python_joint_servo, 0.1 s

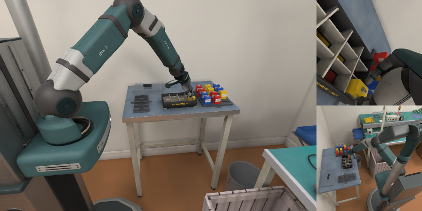R joints -42 46 94 -4 -43, 562 433 63, 45 -15 -88, 26 97 -3, 17, tips 15 25 125, 15 69 126, 7 44 72. Torso joints 616. Base. Camera 309 -423 497, 5 87 -49, 100 -8 -3
arm.servo_j([-0.731, 0.801, 1.641, -0.064, -0.757])
arm.gripper.move(0.017)
arm.move_thumb(0.015, 0.025, 0.125)
arm.move_index(0.015, 0.069, 0.126)
arm.move_middle(0.007, 0.044, 0.072)
torso.move(0.616)
base.move(0.000, 0.000, 0.000)

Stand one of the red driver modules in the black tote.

arm.servo_j([-0.734, 0.758, 1.665, -0.035, -0.743])
arm.gripper.move(0.021)
arm.move_thumb(0.015, 0.021, 0.125)
arm.move_index(0.015, 0.073, 0.126)
arm.move_middle(0.007, 0.044, 0.074)
